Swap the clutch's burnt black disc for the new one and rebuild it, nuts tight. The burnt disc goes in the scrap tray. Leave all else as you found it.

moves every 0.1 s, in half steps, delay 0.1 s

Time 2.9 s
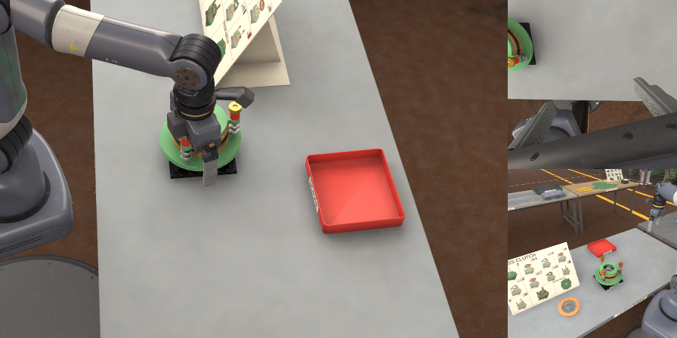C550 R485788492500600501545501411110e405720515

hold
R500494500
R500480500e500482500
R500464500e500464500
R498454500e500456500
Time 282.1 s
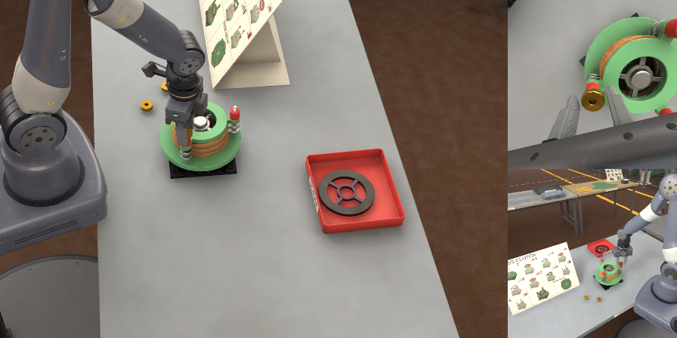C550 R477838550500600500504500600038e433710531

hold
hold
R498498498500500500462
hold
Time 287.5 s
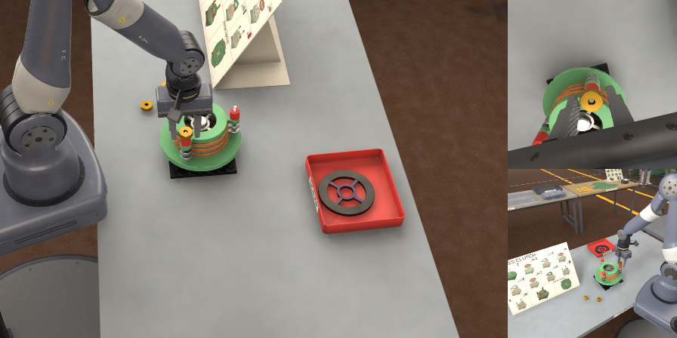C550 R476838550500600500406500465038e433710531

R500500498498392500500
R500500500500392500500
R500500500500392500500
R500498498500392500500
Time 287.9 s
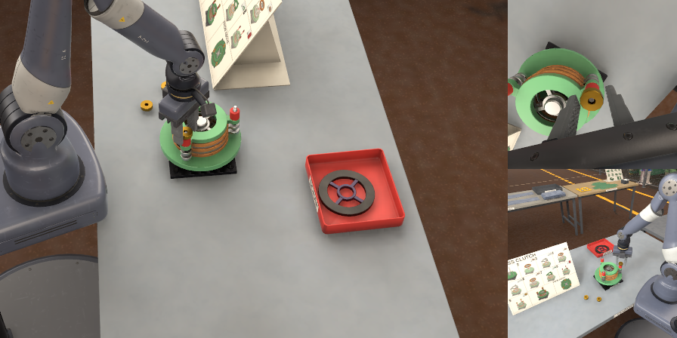C550 R477838550500600500462500407038e433710531

R500498498498394500500
R500500498498390500500
R500500500500392500500
R500500500500392500500
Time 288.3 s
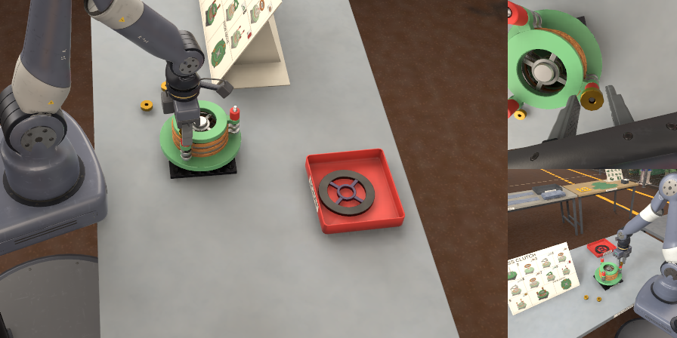C550 R477838550500600500542500409038e433710531

R498500498498392500500
R498500498498392500500
R500498500500394500500
R500498500500394500500
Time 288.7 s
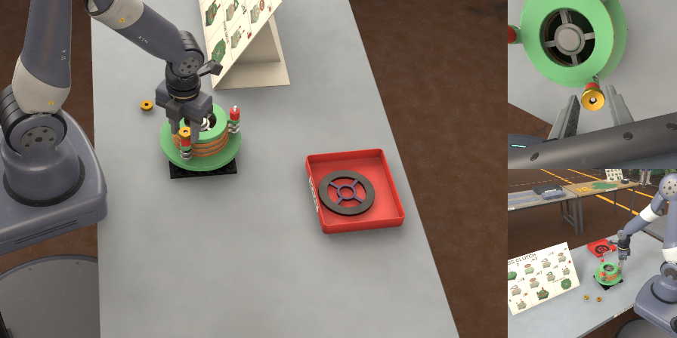C550 R476838550500600500595500469038e433710531

R500500498498394500500
R500500498498390500500
R500500500500392500500
R500498500500394500500
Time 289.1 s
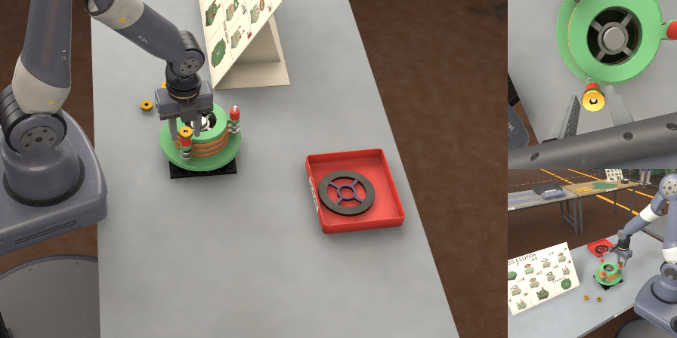C550 R476838550500600500587500549038e433710531

R500500498498392500500
R500500498500394500500
R500500500500392500500
R500498500500400500500
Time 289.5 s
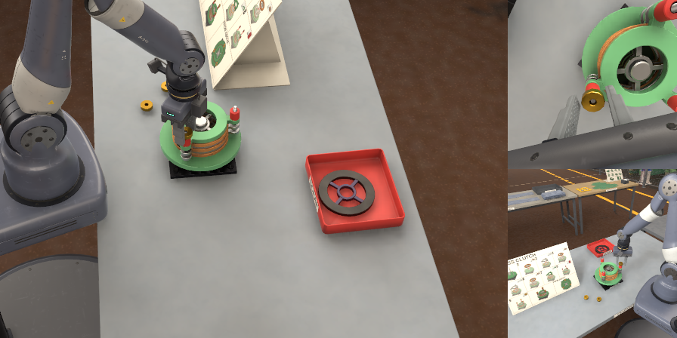C550 R477838550500600500525500597038e433710531

R500498498500436500500
R500500498
hold
R498500500500500500462
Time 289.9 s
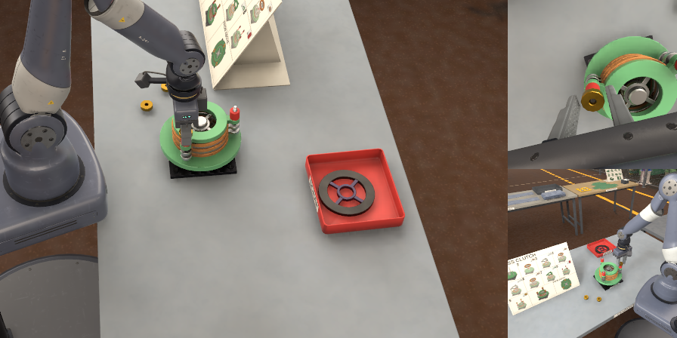C550 R477838550500600500486500599038e433710531

hold
hold
hold
R500498500500508500500
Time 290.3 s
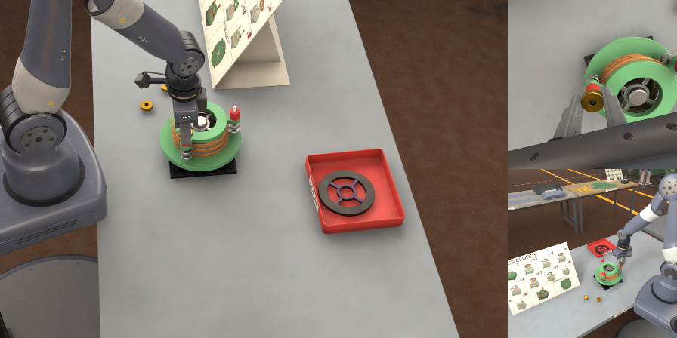C550 R476838550500600500486500599029e433710531

R500498500500546500500
R500500500500586500500
R500500498500604500500
R500500498502610500500
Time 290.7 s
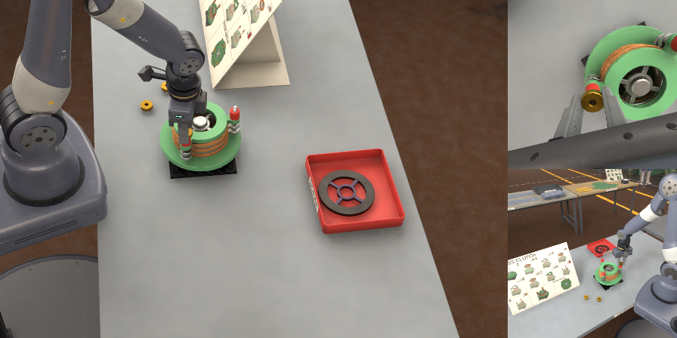C550 R476838550500600500530500595028e433710532

R500500498502608500500
R500500498500610500500
R500500496500608500500
R500500496502608498500
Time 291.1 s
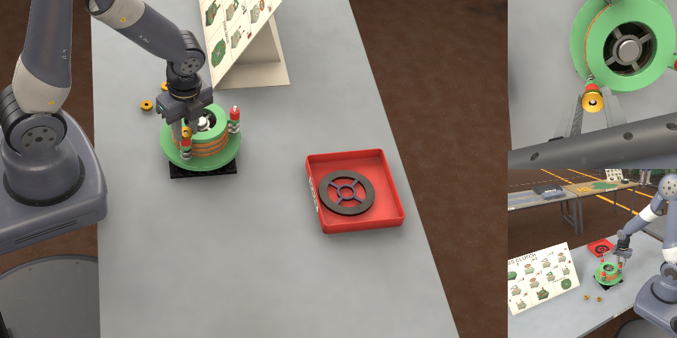C550 R477838550500600500590500543028e433710532

R498500496500606498500
R498500496500608500500
R498500496500608500500
R496500496500608500500
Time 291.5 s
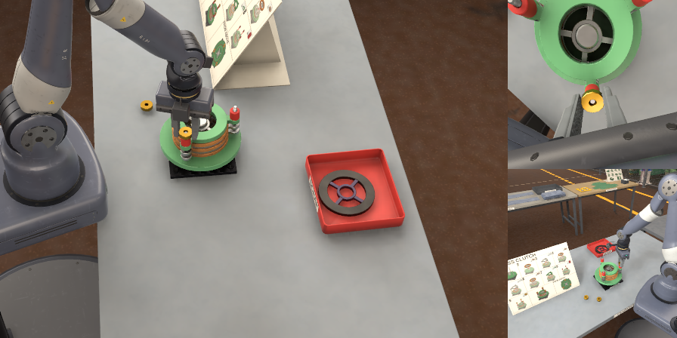C550 R477838550500600500593500463028e433710532

R496500496502608500500
R496500496502608500500
R496500496500608500500
R496500496500608502500
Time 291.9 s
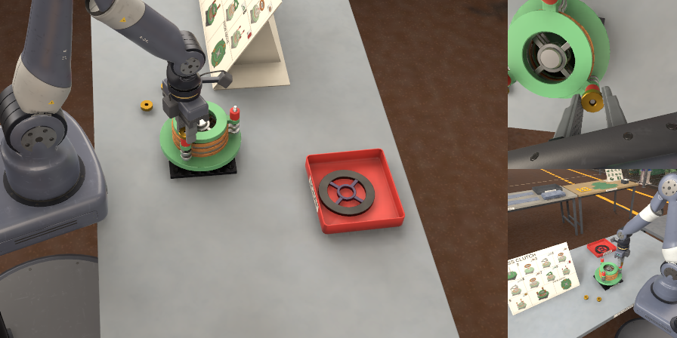C550 R477838550501600500537500407028e433710532

R494500498502610500500
R494500498502608500500
R494500498502608502500
R494500500502606502500
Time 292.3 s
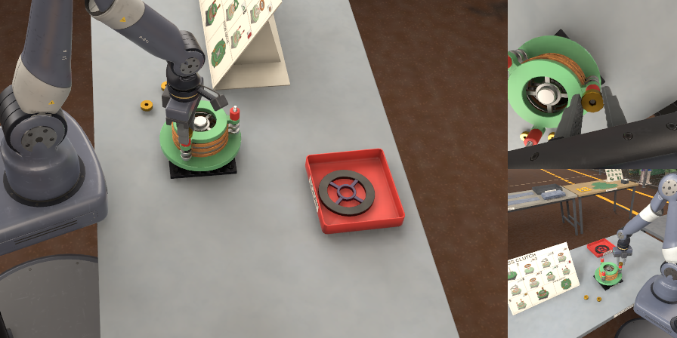C550 R477838550501600499456500410028e433710532

R494500500502608500500
R496500500502610500500
R496500500504608500500
R496500502504606500500
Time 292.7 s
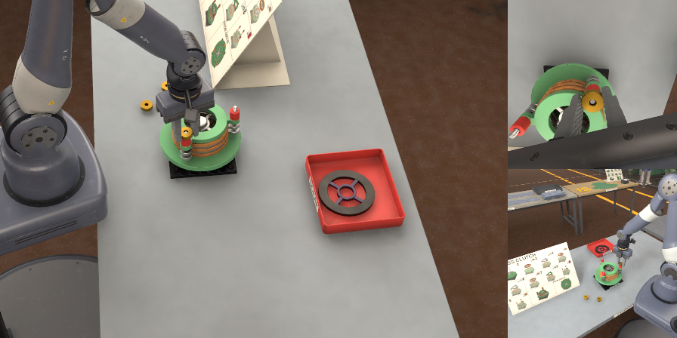C550 R477838550500600499404500472028e433710532

R496500502502606500500
R498500502502608500500
R498500502502608500500
R498500502502602498500
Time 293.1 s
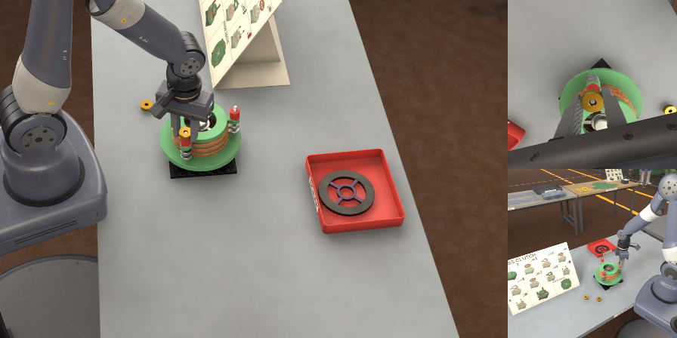C550 R477839550500600500414500550028e433710532

R498500500500562500500
R500500500500522500500
hold
hold
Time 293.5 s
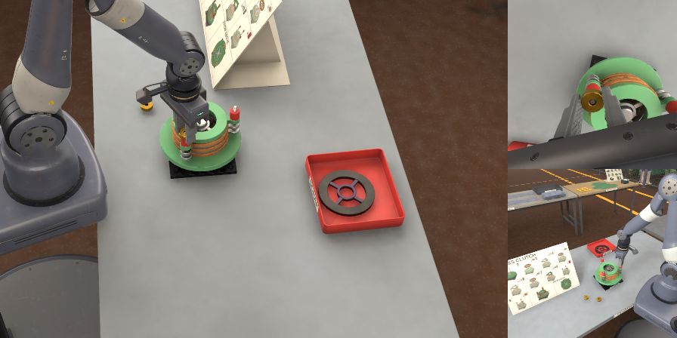C550 R476839550500600500439500579028e433710532

R500500500500500500510
hold
hold
hold
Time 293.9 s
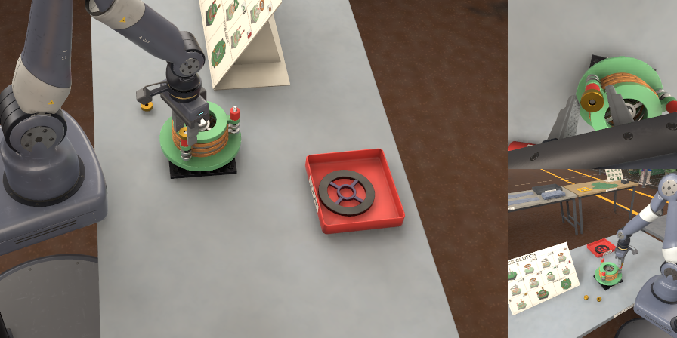C550 R477839550500600500439500579038e433710532

R498498500500476500500
R498498500500432500500
R500500498500402500500
R500500498500392500500
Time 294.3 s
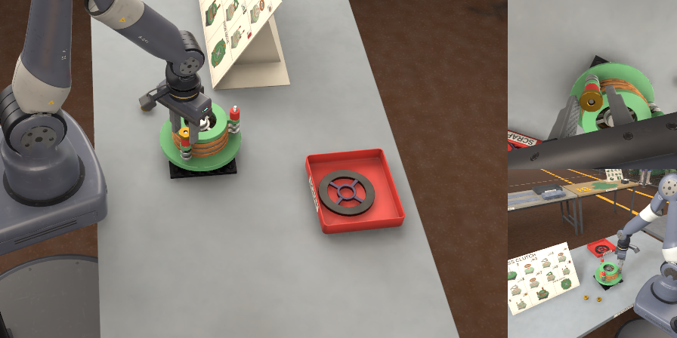C550 R476838550500600500411500545038e433710532

R500500498500392500500
R500500500500394500500
R500500500498390500500
R500498500498392500500
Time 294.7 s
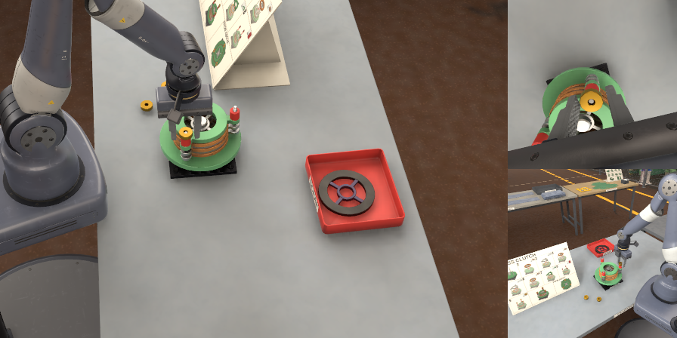C550 R476839550500600500410500456038e433710532

R500498498500392500500
R500500498500390500500
R500500498500392500500
R500500500500394500500
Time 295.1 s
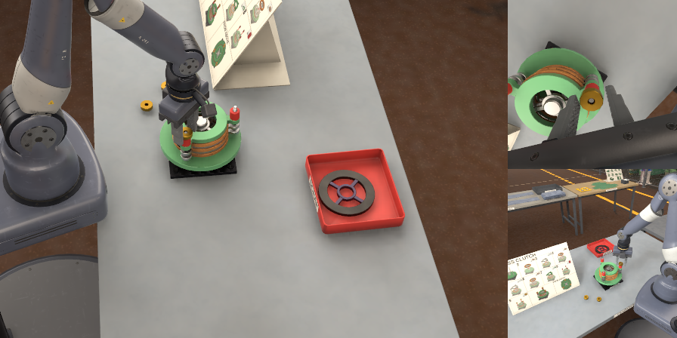C550 R476839550500600500462500408038e433710531

R500500500498392500500
R500500498498394500500
R500498498500392500500
R500498498500392500500
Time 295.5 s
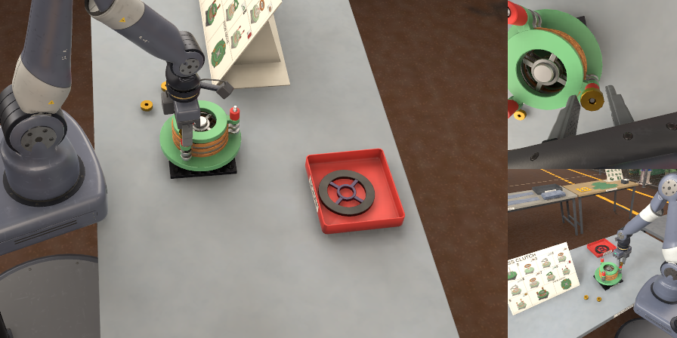C550 R477839550500600500541500409038e433710531

R498500500498392500500
R500500500498394500500
R500500500500392500500
R500500498500390500500
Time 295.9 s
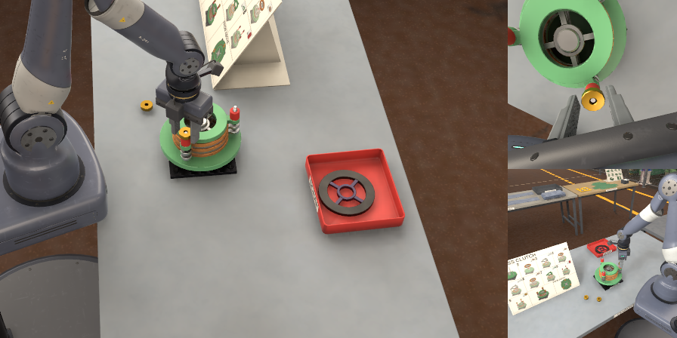C550 R477839550500600500595500468038e433710531

R500500498498390500500
R500498498498392500500
R500498500500394500500
R500500500500390500500
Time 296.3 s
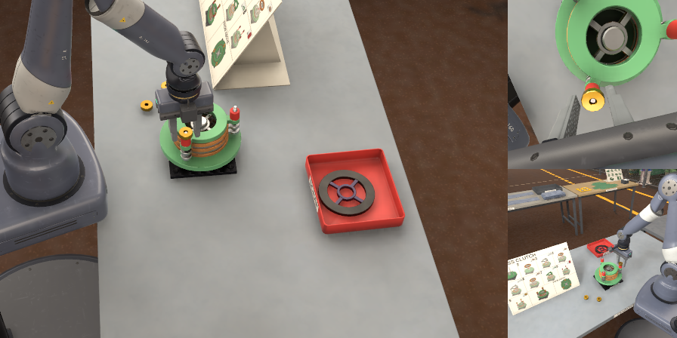C550 R477838550500600500588500548038e433710531

R500500498500392500500
R498500498498392500500
R498500500498392500500
R500500500500392500500
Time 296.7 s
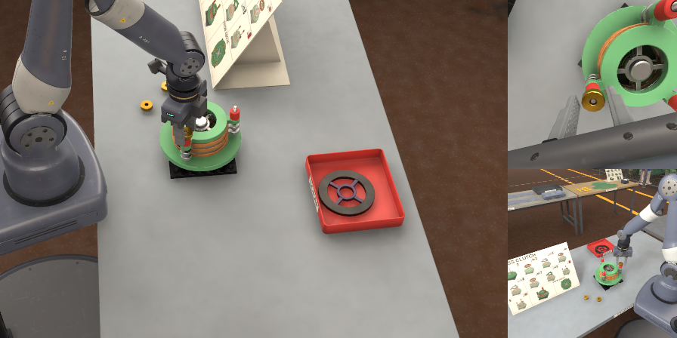C550 R476839550500600500514500599038e433710532

R500498498500416500500
R500498498500462500500
hold
hold
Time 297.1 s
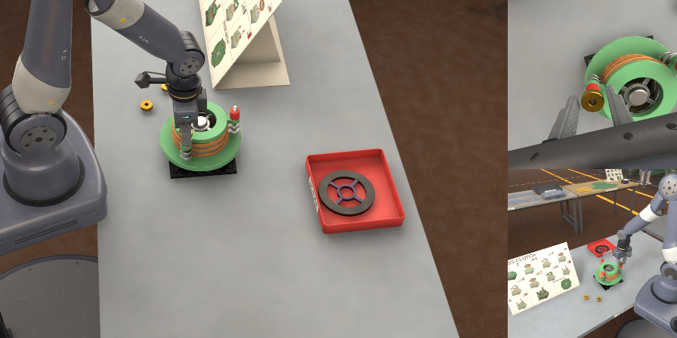C550 R476838550500600500486500599038e433710532

R500500500500500500462
hold
hold
hold
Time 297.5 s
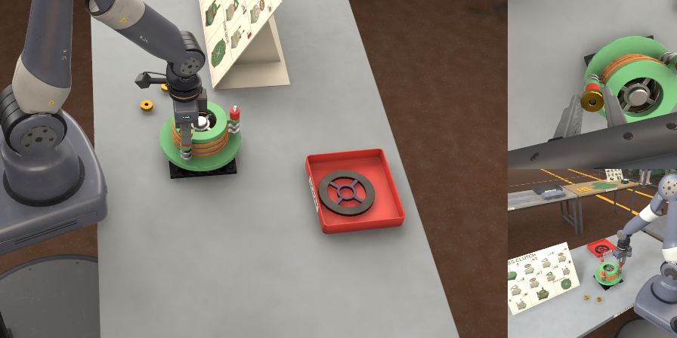C550 R477839550500600500486500599029e433710532

hold
hold
R500500498500524500500
R500500498502568500500
R500500498502600500500
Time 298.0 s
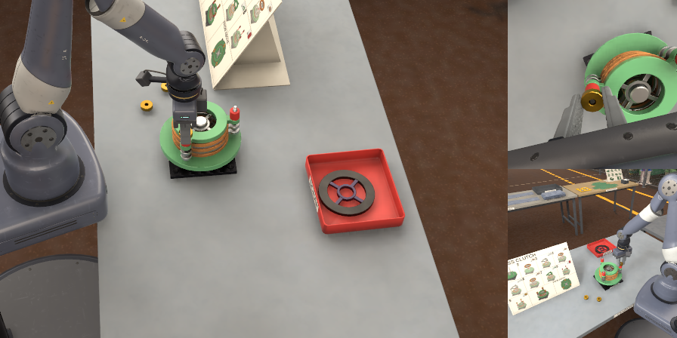C550 R477839550500600500510500599028e433710532

R500500498502610500500
R498500498502612500500
R498500498502612498500
R498500498502610498500
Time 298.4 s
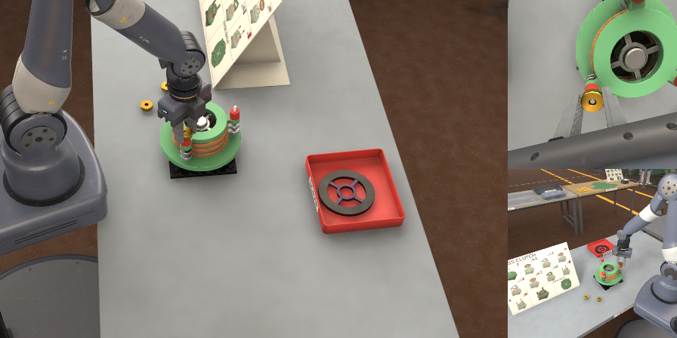C550 R477839550500600500581500559028e433710532

R498500498502608500500
R498500498502610500500
R498500498502610500500
R498500498500608500500
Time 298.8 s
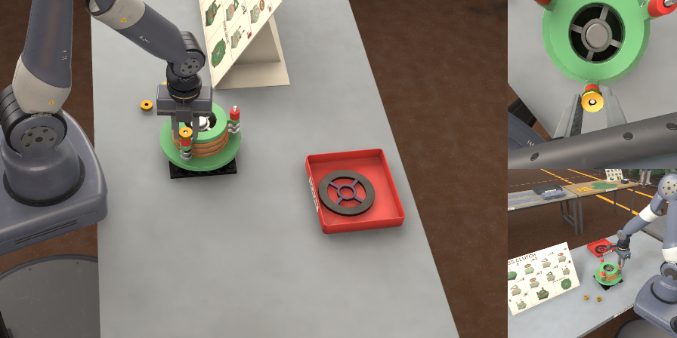C550 R477839550500600500598500480028e433710532

R498500496500610500500
R496500498502610500500
R496500498502612500500
R496500498502610500500
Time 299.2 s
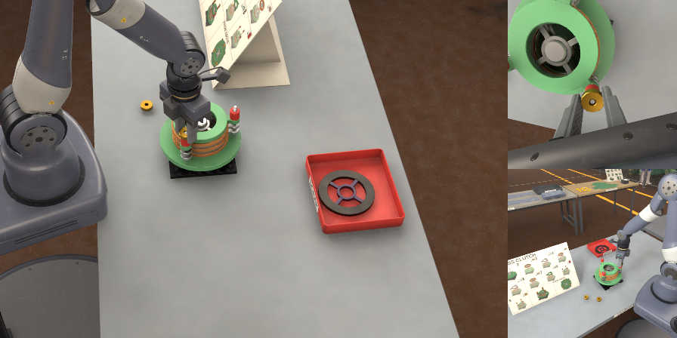C550 R477839550501600500552500415028e433710532

R496500498502612500500
R496500498502610502500
R496500498502610502500
R496500498502610500500
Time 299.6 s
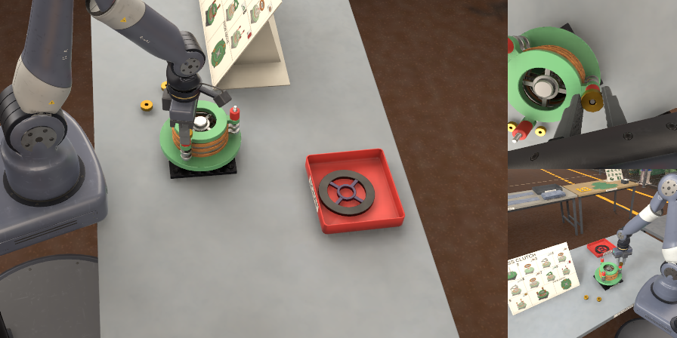C550 R477839550500600500471500404028e433710532

R496500498502612500500
R496500500502596500500
R496500500502576500500
R496500500502562500500
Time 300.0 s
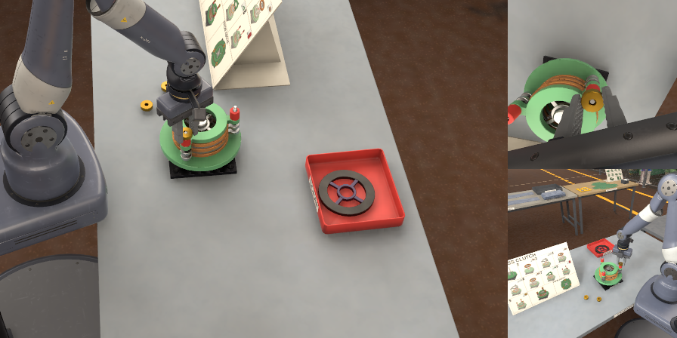C550 R477839550500600499415500447028e433710532

R496500500502556500500
R496500500502550500500
R496500500502538500500
R498500500502530498500
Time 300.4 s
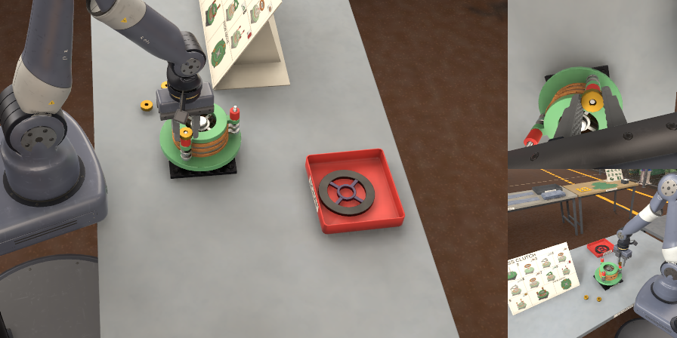C550 R477839550500600500402500482028e434710532

R498500500502528498500
R498500500502522500500
R498498500500512500500
hold
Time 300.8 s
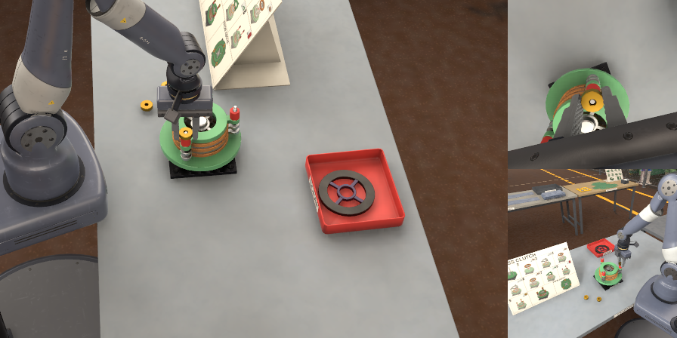C550 R477839550500600500400500495028e433710532

hold
R500500500
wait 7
R500500500500500500514
hold
hold
hold
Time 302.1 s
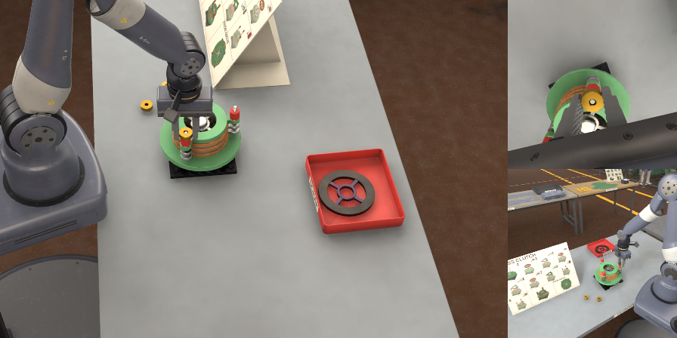C550 R477839550500600500400500495031e434710532

hold
hold
hold
R498492498
R498480498
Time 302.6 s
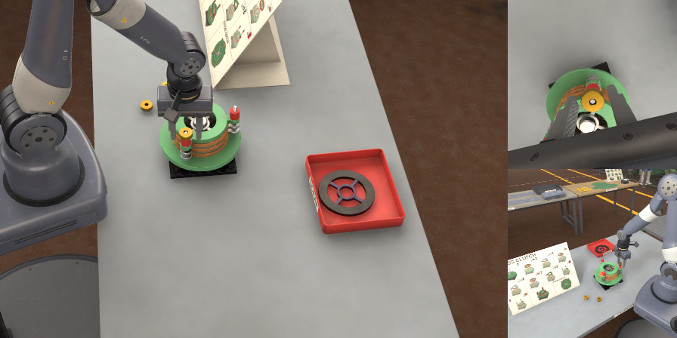C550 R477839550500600500400500495042e433710532

R496460500500494500500
R496438504500484500500
R491432513500474500500
R485442525500468500500
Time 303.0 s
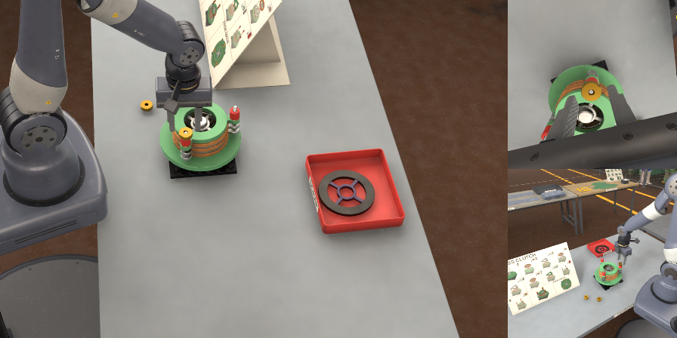C550 R476828551500600500401500487042e422707527

R478462543500462500500
R469484562500456500500
R460508576500444500500
R456528580500436502500
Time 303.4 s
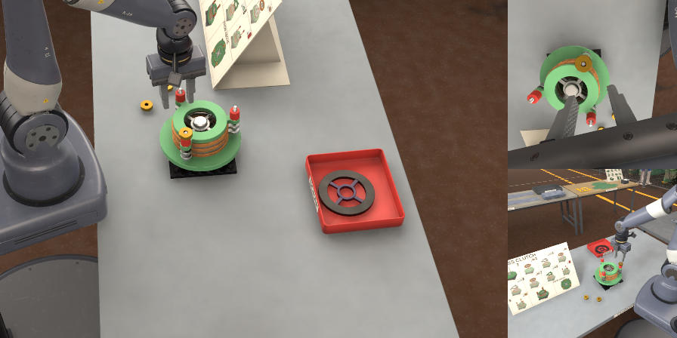C550 R470822562501600500410501456042e418707528

R456542584500430502500
R458552582502428500500
R456560580502426500500
R458564578500426502500
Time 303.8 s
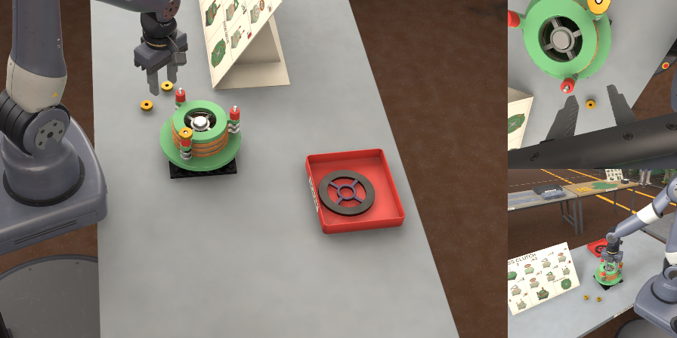C550 R461831580501600500445500416042e424710541

R462568570500430502500
R464576568502432502500
R471578554502444500500
R480576537502454500500
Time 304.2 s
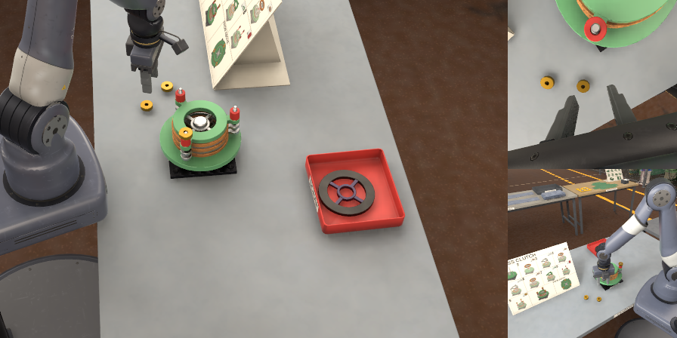C550 R452847595500600499494499400042e430718560

R487562521502468500500
R494542508502480500500
R500520500
R500508498500498502500
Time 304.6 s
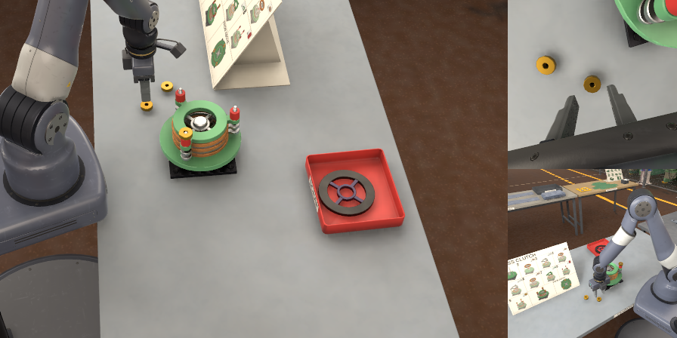C550 R450859600501600500515500401042e433723568

hold
hold
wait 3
R502500496
hold
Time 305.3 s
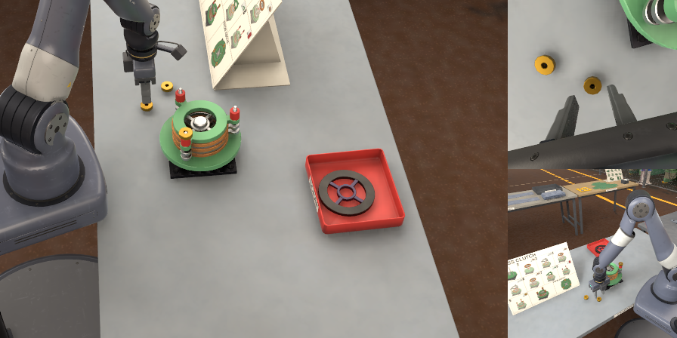C550 R450859600500600500515500401042e434724569

hold
hold
R500506498
R500518498
R498530498
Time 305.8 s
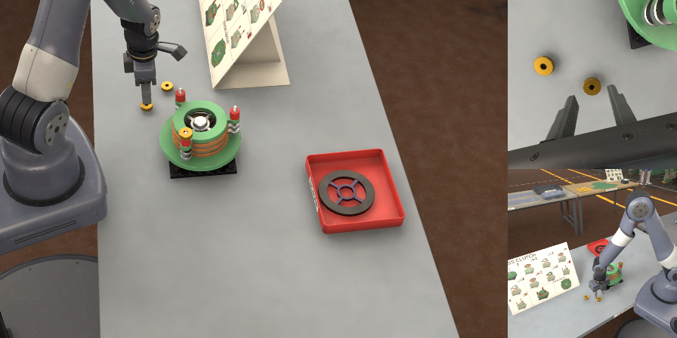C550 R450860599500600500515500401042e435725570

R498538498
R500536498
R500530498
R500520496
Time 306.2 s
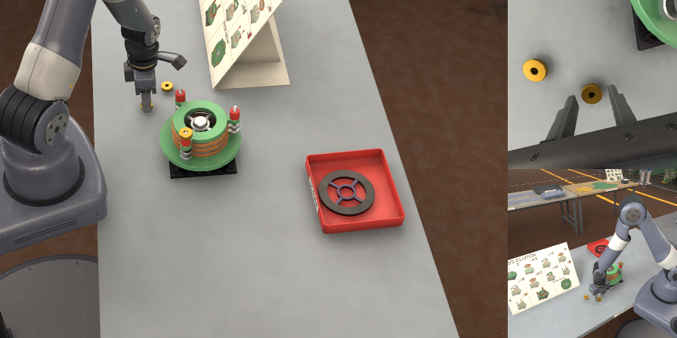C550 R450868599500600500515500401042e438730575

R500512498
hold
hold
R500498498502500500460
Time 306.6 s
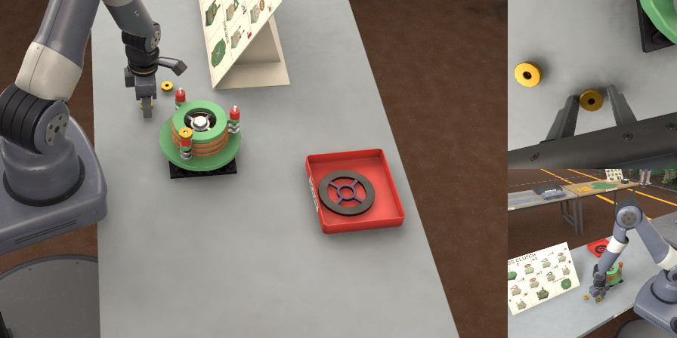C550 R450871599500600500515500401042e438732577

R500498498502500500460
R500500498500500500460
R500500498
hold
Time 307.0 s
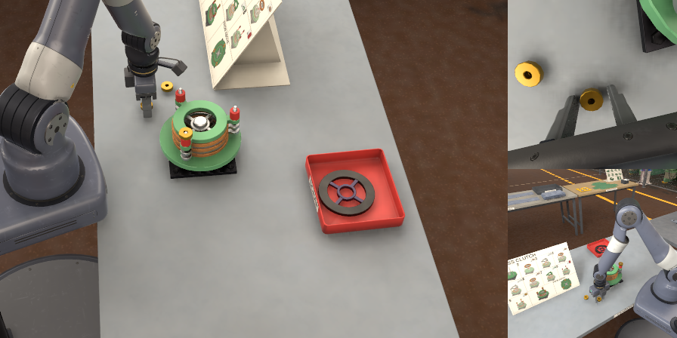C550 R450871599500600500515500401037e438732577

R500498498500500500468
hold
hold
R500496498
R500484498
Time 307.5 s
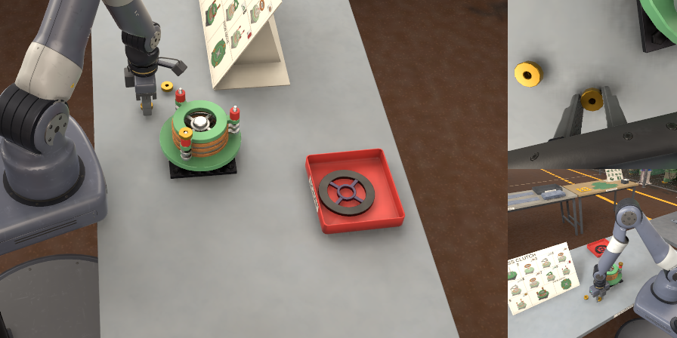C550 R450871599500600500515500401028e438731576

R500472498
R500468498
R500470498
R500480496
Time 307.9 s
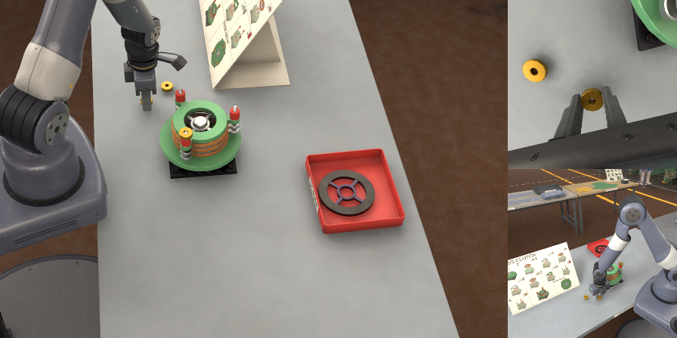C550 R450865599500600500515500401028e436727572

hold
hold
hold
R500488498500494500500
R500474498500486498500
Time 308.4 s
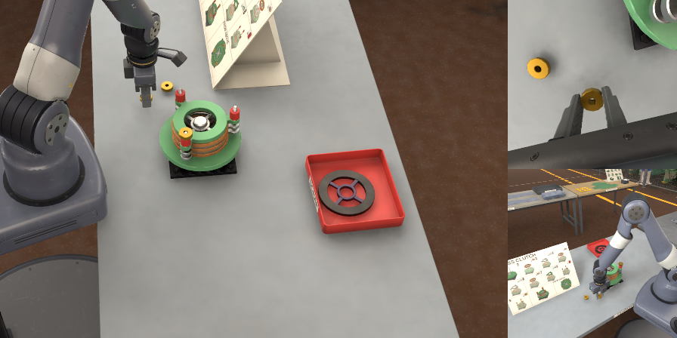C550 R450863599500600500516500401028e435726571

R504452496500470498500
R508432494500452500500
R513418487500436500500
R521416481498424500500
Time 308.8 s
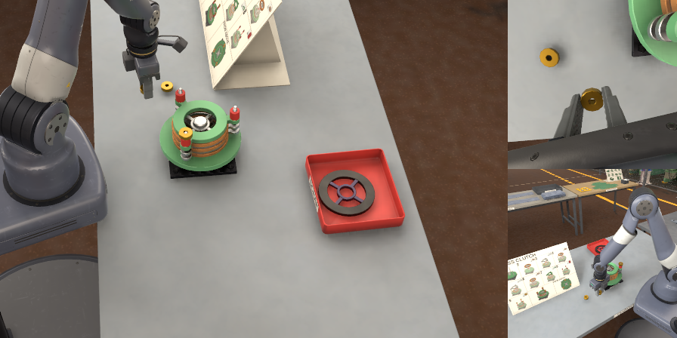C550 R451852598500600500543500410028e430718560

R531420474498420500500
R538430468498420500500
R548440459498418500500
R556452453498420500500
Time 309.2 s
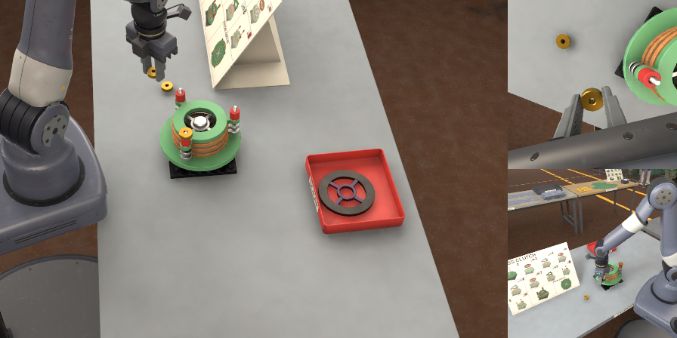C550 R459835593500600500587500451028e427712547

R554468455500432498500
R548482459500446498500
R534502470498462500500
R523518483498474500500
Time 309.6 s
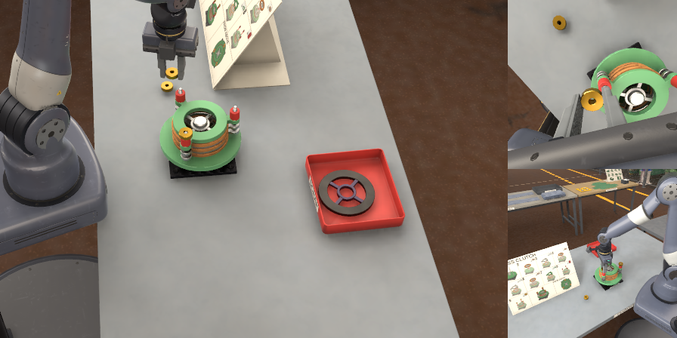C550 R470829584500600500600500496028e429711542

R510520491500484498500
R502514496500492498500
R500506498500496500500
hold
